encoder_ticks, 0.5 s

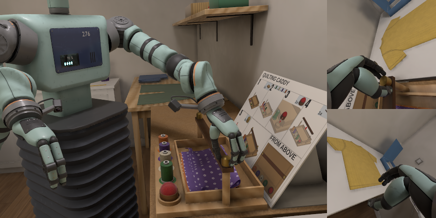R joints 2 22 9 140 42 -109 56, 400 -335 195, 25 -7 -97, 93 -26 26, 45, tips 13 10 105, 18 68 105, 3 68 105. L joints 65 13 -51 65 54 -78 63, 596 -36 139, 1 0 -100, -95 30 -1, 28, tips 12 -19 104, 18 -59 106, 3 -60 105. Torso joints 311. Base. Camera 793 -541 424, -56 78 -29, 82 57 -7
2071,2293,2145,3638,2524,813,2689,45,13,10,105,18,68,105,3,68,105,2792,2196,1463,2789,2659,1165,2764,28,12,-19,104,18,-59,106,3,-60,105,311,0,0,2048

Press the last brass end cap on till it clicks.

2071,2293,2145,3638,2524,812,2689,45,13,10,105,18,68,105,3,68,105,2836,2176,1481,2715,2681,1182,2718,28,12,-19,104,17,-59,106,3,-60,105,311,0,0,2048
